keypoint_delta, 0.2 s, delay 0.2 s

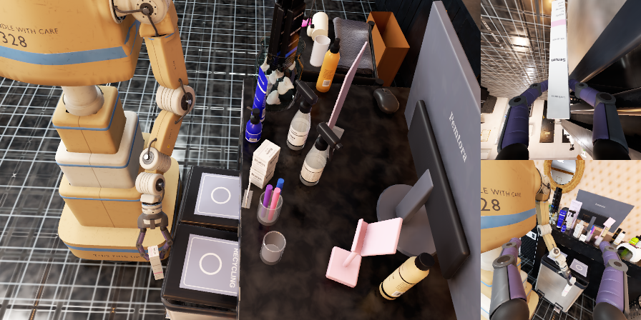R -578 609 574, 94 7 33, 33 -24 -91, 126, tips 0 -74 146, 0 74 147. L -206 1142 447, 5 75 -66, 99 7 15, 25, tips 0 20 146, 0 -22 147. Camera 1760, 4 81 59, 100 -6 0

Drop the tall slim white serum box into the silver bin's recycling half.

R500500500500500500500500500 L523442498469503499498500504t500494498i500513496
